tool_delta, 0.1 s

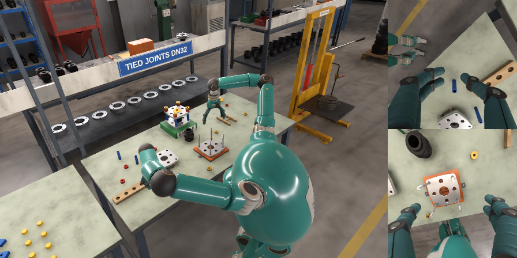R 83 889 1383, 1 100 -1, 87 0 49, 121, tips 0 -70 145, 12 68 146, -12 68 147. L -245 967 898, 1 100 0, -100 1 10, 30, tips 0 24 146, 12 -22 146, -12 -23 146. Base. Camera 1111, -3 57 82, 100 5 0

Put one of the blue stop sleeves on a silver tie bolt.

R500500500500500500499t500500500i500499500m500500500 L473501509499500504501t500500499i500500500m500500500 B500500500
